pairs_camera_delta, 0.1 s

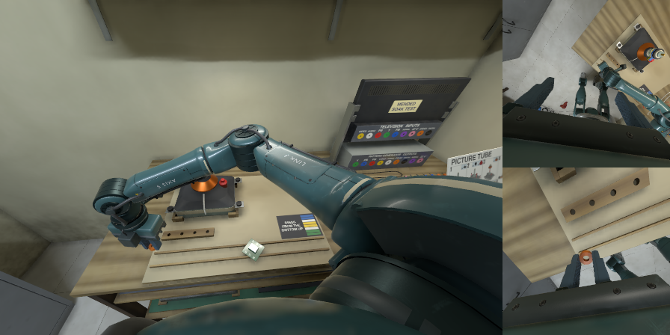R -285 221 482, -1 77 63, 100 6 -5, 21. L -416 -110 167, 0 78 63, 82 -36 44, 110. Base. Head -34 39. Camera 582, 0 -78 -62

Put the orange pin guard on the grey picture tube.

R: position x=+14 y=-52 z=+2 rotation rx=+0.0 ry=-5.5 rz=-5.1 grip=-6 | L: position x=+0 y=+0 z=+0 | base forward=+0 left=+0 turn_left=+0.0 | head pan=+0.1 tilt=+0.0
